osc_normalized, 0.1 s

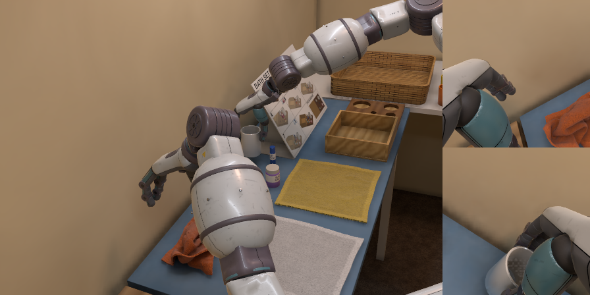R 872 -354 914, 0 1 -100, 100 0 0, 60, tips 22 18 153, 30 98 154, 6 99 155. L 837 185 1034, 0 0 -100, -100 0 0, 119, tips 22 14 152, 30 -130 154, 6 -130 154. Camera 343 943 1693, 38 -77 -50, -91 -40 -8

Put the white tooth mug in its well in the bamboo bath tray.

[-0.010, 0.014, 0.059, 0.000, 0.000, 0.000, 0.24, 0.000, 0.000, 0.000, 0.000, 0.000, 0.000, 0.000, 0.000, 0.000, 0.000, 0.000, 0.000, 0.000, 0.000, 0.000, -1.00, 0.000, 0.000, 0.000, 0.000, 0.000, 0.000, 0.000, 0.000, 0.000]
